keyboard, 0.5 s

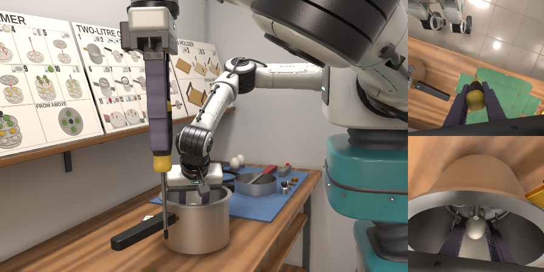R -37 355 899, -6 85 53, -99 0 -10, 42. L -62 84 491, 0 100 0, 0 0 -100, 29. Base. Camera 412, 0 16 99, 100 3 0

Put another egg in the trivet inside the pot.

R> f13 x2 L> x29
